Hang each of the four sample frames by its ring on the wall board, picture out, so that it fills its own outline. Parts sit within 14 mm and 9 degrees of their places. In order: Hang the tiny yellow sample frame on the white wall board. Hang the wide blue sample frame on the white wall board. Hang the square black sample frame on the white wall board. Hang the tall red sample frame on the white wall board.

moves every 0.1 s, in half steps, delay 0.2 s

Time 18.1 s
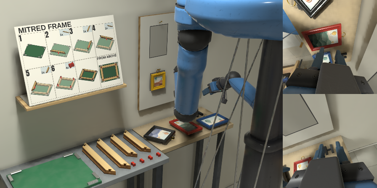C523 R591699717466567566591506541036e639666602 L559707684517596521471484594036e546662592

R582510491474516481500 L560502532496478484500
R591512488472514481500 L558502530496478484500
R599512487468512483500 L555504528496480484500
R595512490470512485500 L551506527496482484500
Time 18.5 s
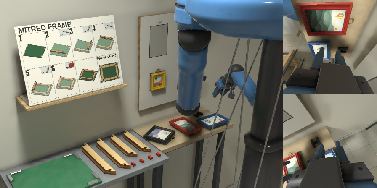C523 R608701715484583554596499529036e636667606 L572708692525595521454492589036e549659600

R576508492477510488500 L540508520499486488500
R550504495483506492500 L527508511499490492500
R522502498 L512504503
L504500500
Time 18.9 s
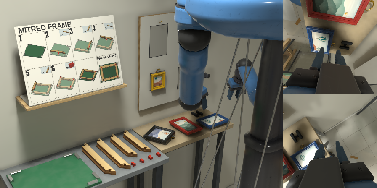C523 R626703713496593537598495522036e633668613 L582710697531592522443500582036e551656604

R502500498500500498500
L500500498500500500500
L500500498
hold
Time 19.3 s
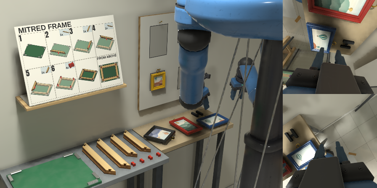C523 R628703713498594535598494521036e633668614 L583710697532592522442500582036e551656604

hold
L502520498
L502546502
L504556502
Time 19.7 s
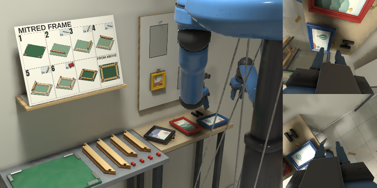C523 R628703713498594534598494521036e633668614 L582710698532592522442500582036e551656604

L506554501502502500500
L506544501
L504532500
L502520500
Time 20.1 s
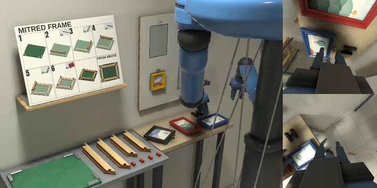C523 R628703713498594535598494521036e633668614 L583722698532592522443500582036e552655607

L502512498
L502506498
hold
hold
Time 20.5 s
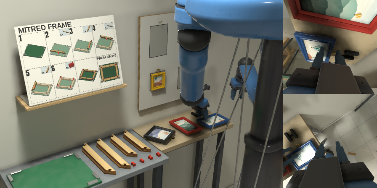C523 R628703713498594535598494521036e633668614 L584727699532592522443500582036e552654608

L500500498500500500464
hold
hold
hold
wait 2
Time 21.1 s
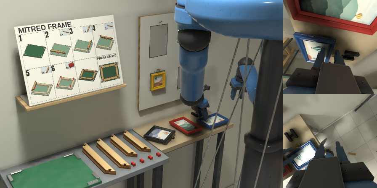C523 R628703713498594535598494521036e633668614 L584727699532592522443500582017e552654608

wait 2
L502496498
L502484498
L500464502504500504500
L493436511513502509500
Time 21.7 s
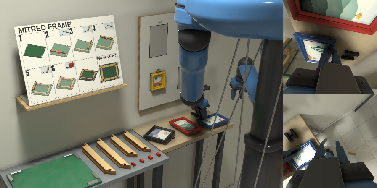C523 R628703713498594535598494521036e633668614 L584726699532592522443500582015e552654607

L490420515522504514500
L489426513522502514500
L491444507517500512500
L494470505511500507500
